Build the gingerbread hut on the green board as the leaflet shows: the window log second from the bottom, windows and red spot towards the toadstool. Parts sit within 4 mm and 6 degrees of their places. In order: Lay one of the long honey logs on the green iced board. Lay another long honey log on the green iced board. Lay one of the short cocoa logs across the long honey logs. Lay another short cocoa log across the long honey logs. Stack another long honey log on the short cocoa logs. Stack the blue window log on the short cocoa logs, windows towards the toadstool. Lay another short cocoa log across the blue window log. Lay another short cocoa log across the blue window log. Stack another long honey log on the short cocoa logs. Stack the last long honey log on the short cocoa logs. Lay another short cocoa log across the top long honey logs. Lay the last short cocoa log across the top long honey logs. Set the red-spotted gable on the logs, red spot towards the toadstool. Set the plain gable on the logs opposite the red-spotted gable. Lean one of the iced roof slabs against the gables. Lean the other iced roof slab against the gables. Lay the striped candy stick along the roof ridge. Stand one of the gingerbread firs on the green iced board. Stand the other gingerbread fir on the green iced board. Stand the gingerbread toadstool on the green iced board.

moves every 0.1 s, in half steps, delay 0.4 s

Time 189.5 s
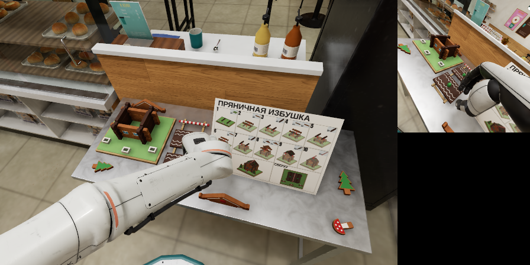C553 R482675340486599501486497599026t521543677i534590678m509590678r486557594l470556585e439559245

R553524455496528502500
R538528467498526502500
R522528484498518500500
R510524494498510500500
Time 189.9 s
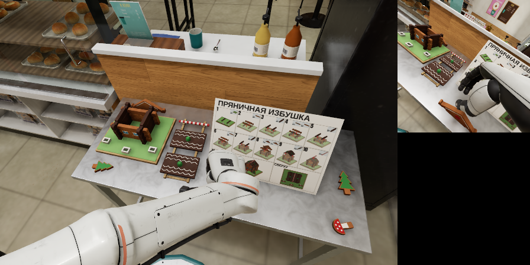C553 R499677326483599504509498600026t521543677i534590678m509590678r486557594l470556585e439558242

R504516500
R500508500498500498500
hold
hold
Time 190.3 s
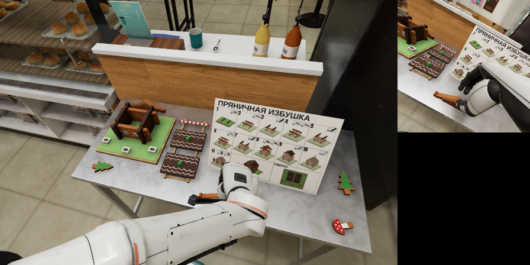C553 R506683319481598506526499596026t521543677i534590678m509590678r486557594l470556585e442559242

R500498500
hold
hold
R498500502
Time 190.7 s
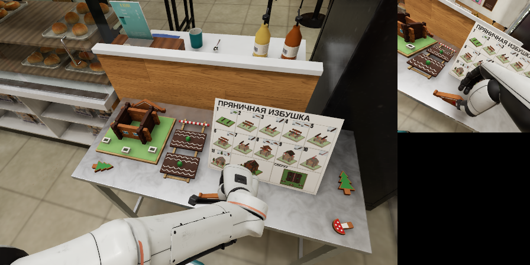C553 R506685319482598505527500596026t521543677i534590678m509590678r486557594l470556585e443559243

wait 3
R500504502
R500512502
R498528500
R498540500t500504500i500497500m500497500
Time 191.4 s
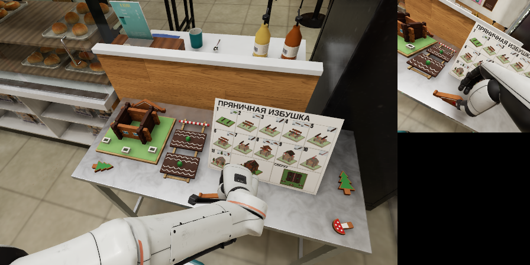C553 R506685320482598505527500596026t521543677i534590678m509590678r486557594l470556585e443559243

R498536500t500506500i500494500m500495500
R500524500t500506500m500495500
R498512498t500502499i500499499m500499499
Rt500506498i500497499m500497499r500501499l500500499
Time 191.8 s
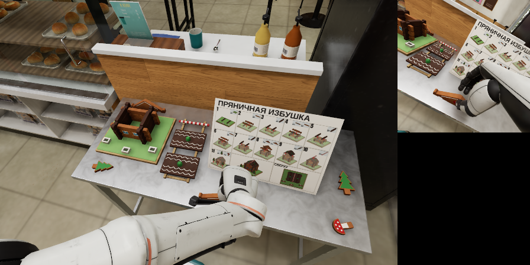C553 R506689320482598505527500596026t521543677i534590678m509590678r486557594l470556585e445559244

Rt501511497i499494499m500495498r500500496l500500496
R500498500t501514497i499493499m500493498r500500496l501500496
R500494500i499494498r500500496l501501496
R500480500i499493498m499494498r500500496l501501496
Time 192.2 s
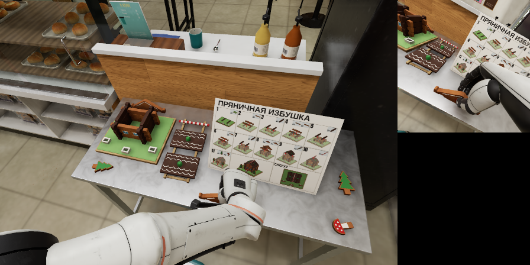C553 R506694320482598505527500596015t522548676i534585678m509585677r486557594l470556585e449560246

R496462502t501510497i499494498r500500496
R488442508t501507498i499496499m500496499r500501496l500501497
R476428518t501505498m500497499r500501496l500501497
R458426533500500500500t500503499i500497499m500498499l500501497
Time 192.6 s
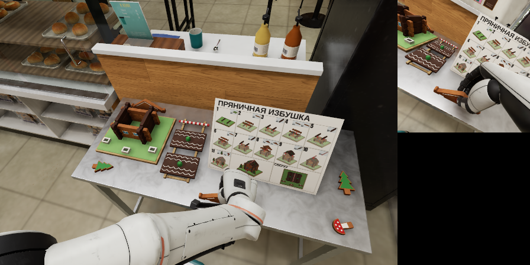C553 R506693320482598505527500596011t521551676i534584678m509584678r486557589l470556580e449560246

R443432545t500503499i500498499r499502498l500501499
R431444553r499502501l500500501
R427454559t501505499
R423462563t501507498i499497499m500497499r500501500l501500500
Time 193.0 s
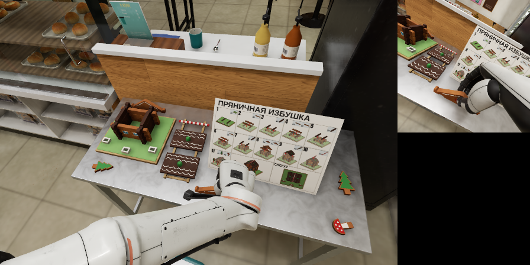C553 R503681323482598505527500596012t521550676i533584678m509584678r486558583l470558575e441558242

R419468563t501508498i499496499r500501498l500501498
R419474563r500501497
R419478565m500496498r500501497l500501498
R419482565
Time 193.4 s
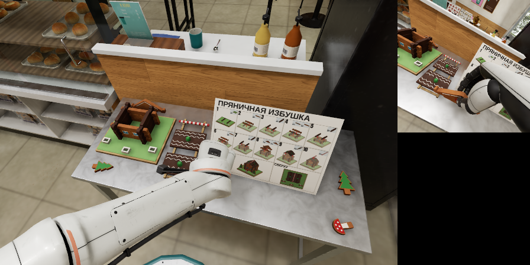C553 R488669335483598505527500596012t521550677i534584678m509584678r486559584l469558576e430558235

R419486563
R419488565
R417488565t500506498m500497499
R417488565
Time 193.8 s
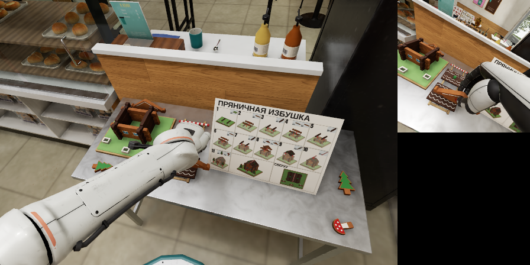C553 R470664349483598504527500596012t522550676i533584678m509584678r486560581l469559573e429558232

R417488565i500497499
R419488565t501507498i500497499
R421488565t501508498i500496499m499496499
R419488565i499496499m499496498
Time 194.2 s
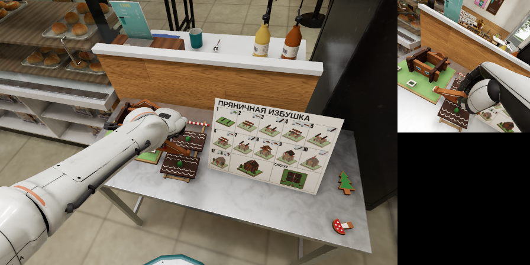C553 R452662363483598504527500596012t521550676i533584678m509584678r486560580l469560573e431558236

R419490563r499501499l500500499
R419490565
R421490565t501507498m500497499
R427496559502500500500
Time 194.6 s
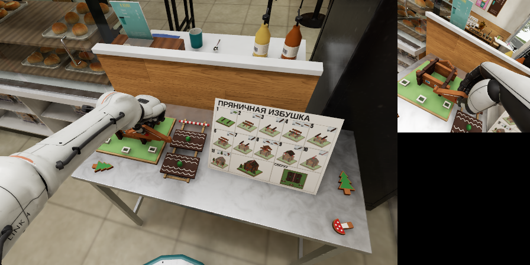C553 R434659378483598505527500596012t521550676i534584678m509584678r486560580l469560573e432558244

R439504549
R456514535
R472520522
R488522510
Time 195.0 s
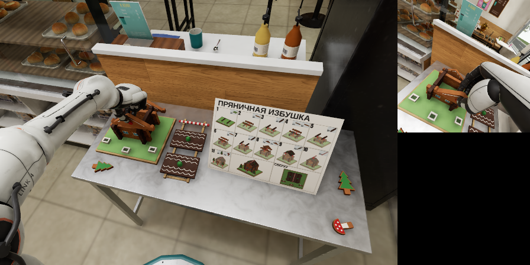C553 R417657392483598505527500596012t521550676i533584678m509583678r485561579l468560572e430560256

R498520502
R502512498
hold
hold
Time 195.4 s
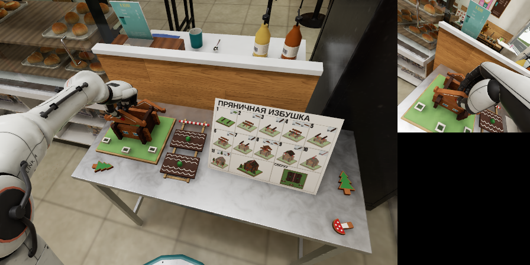C553 R407661399483599505527500596012t521550676i533584678m509584678r485561579l468560572e427563265

hold
hold
R504498496
hold
hold
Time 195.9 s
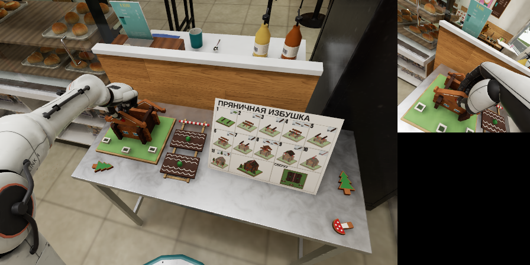C553 R407663399483598505527499596012t521550676i533584678m509584678r485561579l468560572e427563267

hold
R500502496504500500500
R500506494
R502512494
R502516498502500500500
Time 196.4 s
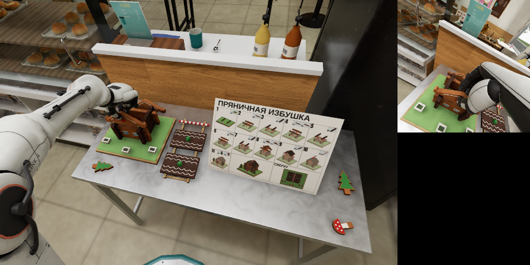C553 R407663399483598505527499596012t521550676i533584678m509584678r485561579l468560572e427563266

R502516498
R502510498t500505499i500497499m500498499
R502502498t500502500i500499500m500499500
Rt500499500i500501500m500501500
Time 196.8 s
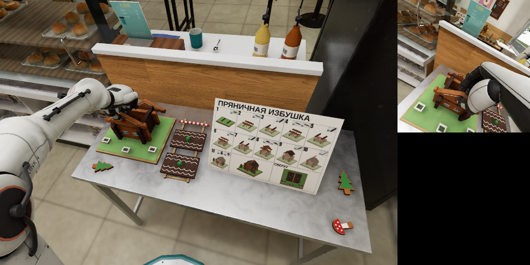C553 R407665399483598507527498596012t521550676i533584678m509584678r485561579l468560572e427563266

Rt500499500i500502500
Rt500498500i500502500m500502500
Rt500498500i500503500m500503500
Rt500496500i500504500m500504500
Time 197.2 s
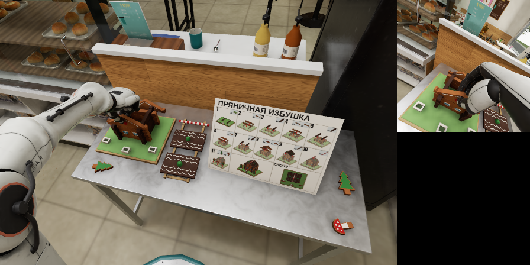C553 R407668399483598508527497596013t521550677i534584678m509584678r485561579l468560572e427564267

Rr500500501l500500501
Rr500500504l500499502
Rt500498500m500501500r500499506l501497507
Rr500498505l502497509
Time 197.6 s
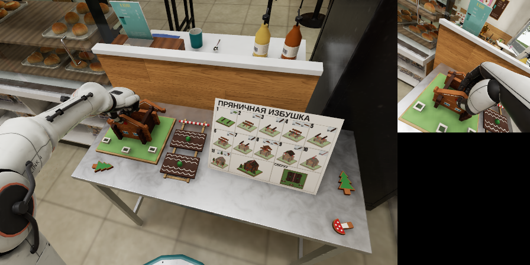C553 R407668399483598508527497596018t521547677i534587678m509587678r485561579l468560572e427563267

Rr501495506l501499505
Rr501496506l500501504
Rl501500502
Rr500500503l501500502
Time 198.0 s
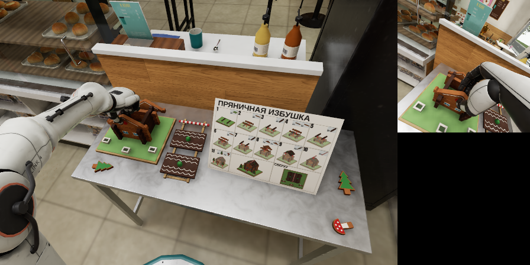C553 R407668399483598508527497596024t521544677i534589678m509589678r485560585l469557577e427563267

R500496498r499501502l501499501
R500482498l500499501
R502466500i500501500r500501502l500499501
R506454516l500499501
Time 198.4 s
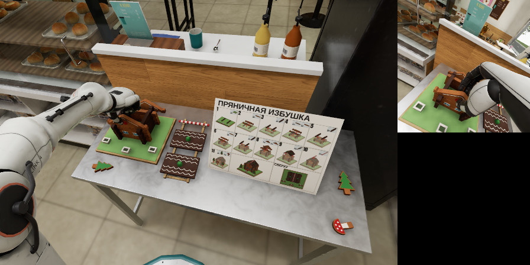C553 R407668399483598508527497596025t521543677i534589678m509590678r486556591l469557583e427563267

R510456536498500498500
R515468564498500496500
R517484586498500494500
R519502594498500492500
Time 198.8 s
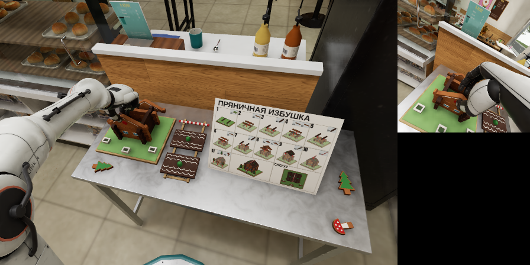C553 R407663399483598508527497596025t521543677i534590678m509590678r486557593l469556584e427563266

R519512596498500492500
R519528588498500494500
R519544584500500494500
R517558576502500492500
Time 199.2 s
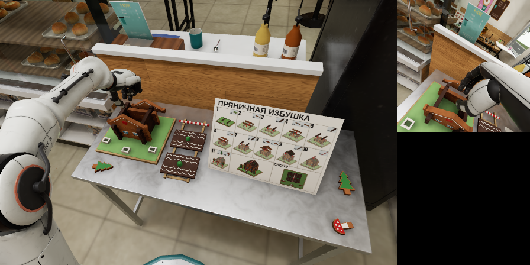C553 R411658415486599505527498596025t521543677i534590678m509590678r486557594l469555584e426567276

R515564572502500492500
R509564560500502492500
R507560544500502492500
R502550526502500494500
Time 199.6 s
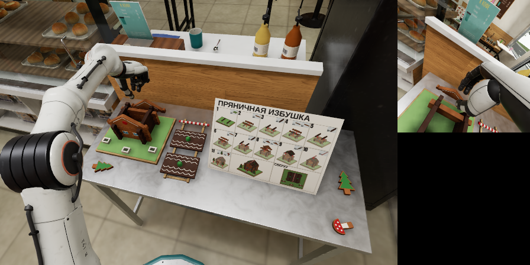C553 R415665434491600502526500597025t521543677i534590678m509590678r486557594l469555584e425581295

R502542512502500494500
R500530504
R500524500
R502512498
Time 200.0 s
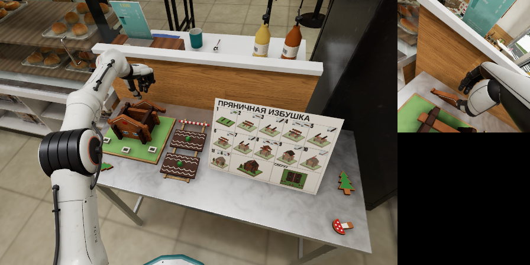C553 R417679446497600499527501596025t521543677i534590678m509590678r486557594l469555584e424597309

R502502498
hold
hold
R500504498
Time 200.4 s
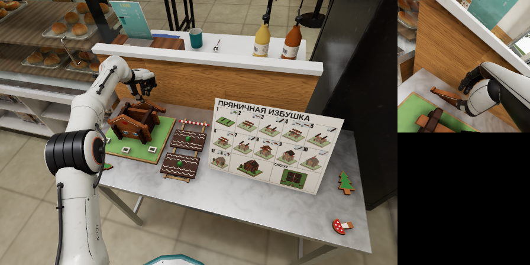C553 R417686447499600500527500596025t521543677i534590678m509590678r486557594l469555584e423601312

R500512498502498500500
R502526498
R502534498t500503500i500497500m500497500
R502530498t500505500i500495500m500495500
R500520498t500505500i500494500m500495500
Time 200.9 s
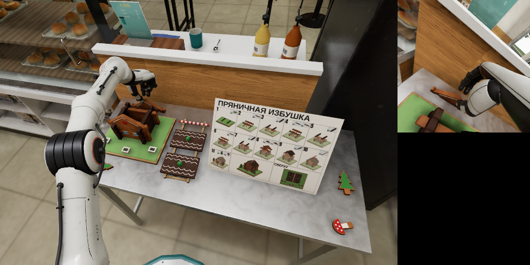C553 R417687447499600500527500596025t521543677i534590678m509590678r486557594l469555584e423601312

Rt500501500i500499500m500499500l501500500
Rt501506499i499497499m500497499r500500498l501500499
R502498498t500501500i500498500m500499500r499500500l501500500
Rt501506498i500496499m500497499r500500498l500500499
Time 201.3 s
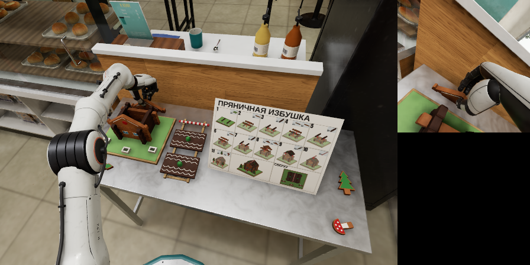C553 R417694447499600501526499597018t521547677i534587678m509586678r486557594l469555584e423603313

R502496498t501510497i499494498m500495498r500500496l500501497
R502482498t501512496i499494498m500494497l501501496
R500462498i499494498r500500496l501501496
R500438496t501512497r500500496l501501497
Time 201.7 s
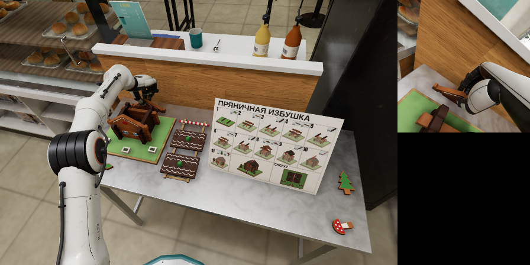C553 R417694447499600501526499597014t521549677i534584678m509584678r486557593l470555584e423603313

R500426490r500501496l501501497
R498412482r500501496l500501497
R496402470r500501496l500501497
R495408452t501510497m499495498r499501496l500501497
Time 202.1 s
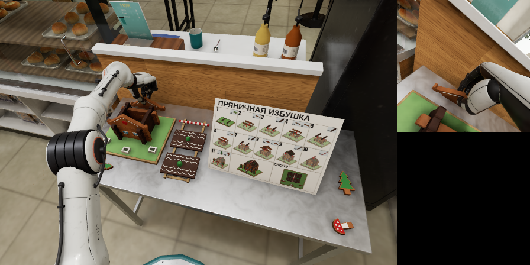C553 R417689447499600501526499597011t521550676i534583678m509583677r486557588l470556579e423602312

R495422436500500498500t501509497i499495498r499501497l500501497
R493442428t501508498i499495499m500496499r499501497
R491462426i499496499r500502498l500501498
R491486438t501509497i499495498
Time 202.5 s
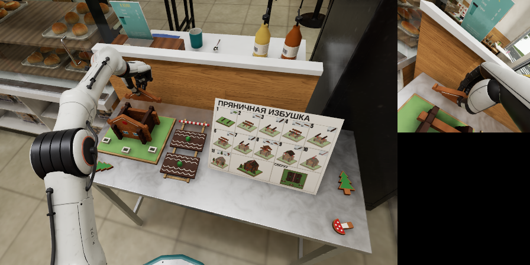C553 R416670442499600502526498597011t521551676i534583678m509583677r486558583l470558575e423593307

R495504452t501508497i499496498r500502499
R498518474t501506498i500497499m499497498
R500520488t501507498i500496499m499496498
R502514496t501511497i499494499m500495498
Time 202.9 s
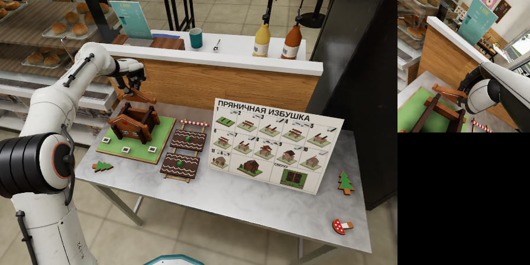C553 R414659428500600503526497596012t521550676i533583678m509583678r486559580l469559572e424579293

Rt501512497
Rm500494498
Ri499494498
Rt501508497i499495498m499496498
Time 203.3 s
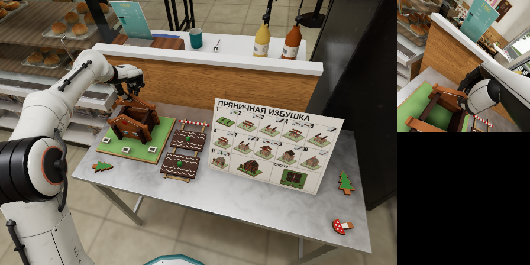C553 R414663423500600502526498597012t521550676i534583678m509583677r486561579l469560572e424575288

R500502496504502500500t501506499i499496499m499497499
R500508496508504500500t501505499i500497499
R500514494t501507498m500497499l501500501
R502516496t501506498
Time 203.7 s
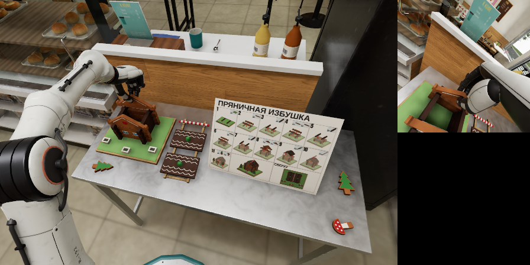C553 R414663423500600502526498597011t521550676i534583678m509583678r486561579l469560572e424575288

R502514498t500504499i499498499m500498499r500500501l501499501
R502510498t500502499m500499499r500500501l501499501
R502504498t500501500i500499500m500499500l500500501
Rt501500500i501501500m500501500r500500499l500501499
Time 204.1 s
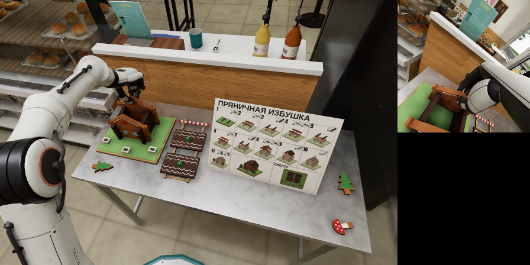C553 R414666423500600505528495596012t521550676i534583678m509583678r486561580l469560572e423574287

Rt500499500i501502500l500501499
Rt500499500i500502500m500502500
Rt500498500i500503500m500503500
Rt500496500i500505500m500505500r500499502l500499502
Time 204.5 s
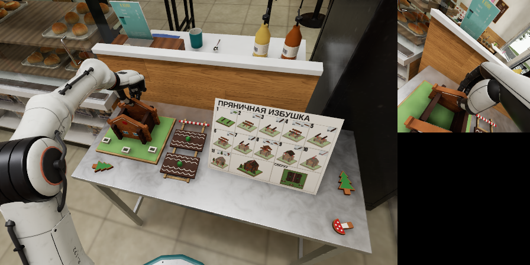C553 R414668423500600505528495596014t521548677i534584678m509584678r486560581l469559573e423575288

Ri500504500r500500505l501498505
Rr500499505l501497507
Rt500499500r500498509l500499504
Rl501497505
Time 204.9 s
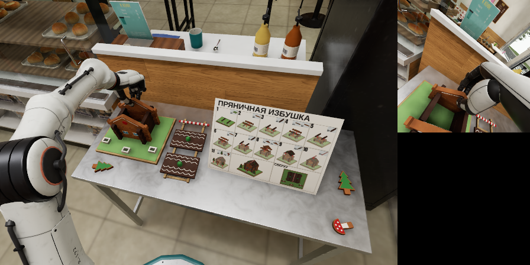C553 R414668423500600505528495596018t521547677i534587678m509587678r486560580l469560572e423575288

Rr500499507l501498504
Rr499500503l501498504
Rr500500502l500500502
Rr500500501l500501502
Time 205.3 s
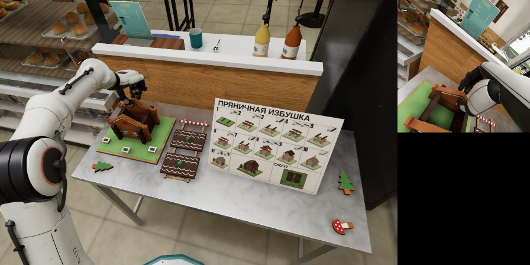C553 R414668423500600505528495596024t521544677i534590678m509590678r486558589l469557579e423575288

R500496498
R500480498
R506464496t500498500i500501500m500501500
R526456484500498500500
R550464469500496500500m500501500
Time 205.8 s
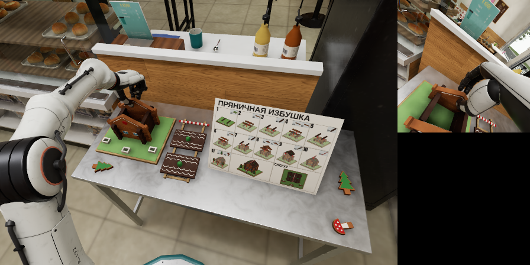C553 R414668423500600505528495596024t521544677i534590678m509590678r486557594l470555584e423575288

R571484459500494502500
R585504451498492502500
R593516447496490500500
R593520447496488500500
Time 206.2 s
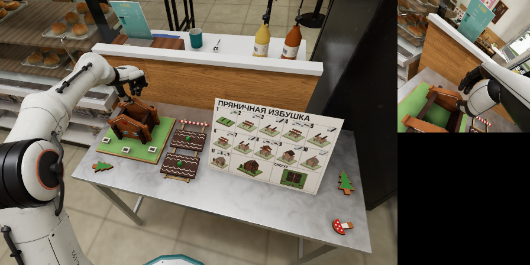C553 R417661421500600505527495596027t521542677i534591678m509591678r486557594l470556585e424573285

R593522447498488500500
R589524449498490500500
R587530449496490500500
R585540451496488500500
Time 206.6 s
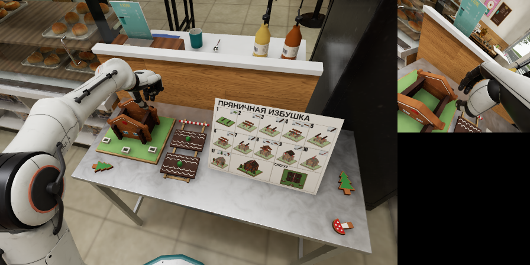C553 R436662410500600504520496598027t521542677i534591678m509591678r486557594l470556585e431568277

R581554453498488500500
R571564457498488500500
R554570467498488500500
R538570477498490500500
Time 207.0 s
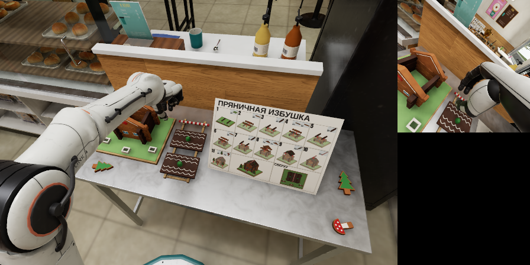C553 R455669400499600503512498599027t521542677i534591678m509591678r486557594l470556585e437565271

R522562486498492500500
R510548492498492498500
R504534496
R502524498
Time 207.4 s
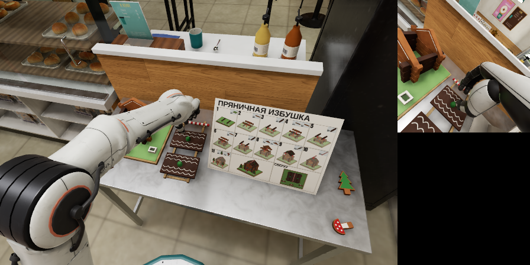C553 R469683392499600501502499600027t521542677i534591678m509591678r486557594l470556585e443567273

R500512498
hold
hold
hold
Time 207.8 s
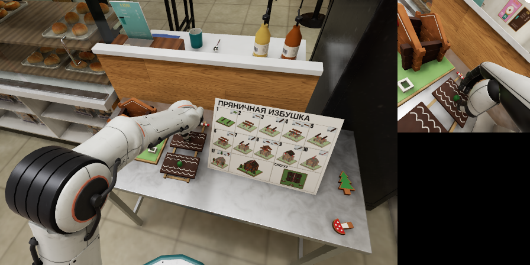C553 R471693391499600500498500600027t521542677i534591678m509591678r486557594l470556585e447570278

hold
hold
R498498498
hold
R498498498
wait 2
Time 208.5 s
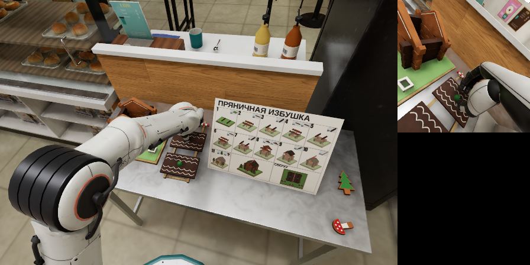C553 R471694391499600500498500600027t521542677i534591678m509591678r486557594l470556585e447570279

R500502498500498502500
R500510498
R500518498
R500522498t500503500i500497500m500497500
R500520498i499499500m500498500
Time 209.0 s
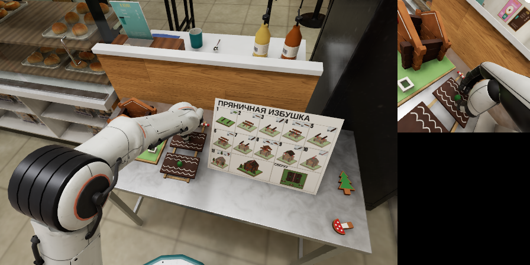C553 R471694391499600500498500600027t521542677i534591678m509591678r486557594l470556585e447570279

R500514498t501510498i499495499m500495498r500500497l501500498
Rt500501500i500499500m500499500r500499500l501500500
Rt501507498i500496499m500496499r500500499l500500499
R500498498t501513496i499493498m500493498r500500496l500500497
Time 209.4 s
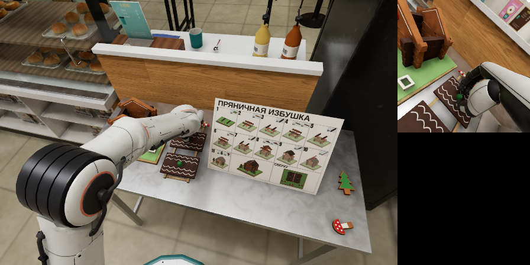C553 R471698391498600500497500600026t521542677i534590678m509590678r486557594l470556585e448572281

Rt501515495i499492498m500492497l501501496
Rt501514496i499493498m500493497r500500496l501501496
Rt501515495i499493498m499493497r500500496l501501497
Rt501516495i498492498m499492497r500501496l500501497
